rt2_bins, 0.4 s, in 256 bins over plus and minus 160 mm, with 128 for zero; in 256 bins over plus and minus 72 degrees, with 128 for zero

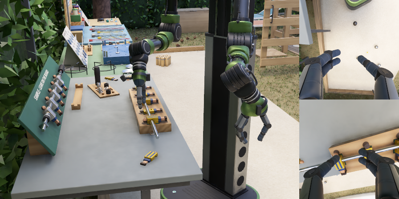R 468 6 937, 0 2 -100, -66 -76 -1, 46, tips 0 -32 146, 12 31 147, -12 30 147. L 381 539 936, 0 0 -100, -87 50 0, 41, tips 0 30 146, 12 -29 147, -12 -29 146. Base. Camera 1356 1241 1514, -57 -75 -35, -79 61 -3

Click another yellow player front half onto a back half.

0 124 60 128 128 128 108 162 128 128 128 128 128 128 128 128 128 128 128 128 128 128 128 171 128 128 128 128 128 128 128 128 128 128 128 128
